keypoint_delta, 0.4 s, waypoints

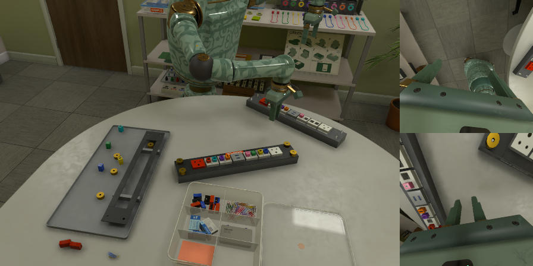R 300 677 1006, 0 100 -1, -65 0 -76, 25. L 533 530 1465, 0 100 0, -63 0 -78, 110. Base. Camera 763, 1 61 80, 100 -1 0

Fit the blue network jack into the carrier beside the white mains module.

R363500442492499505501500499 L499500500501500500501499500 B500500500
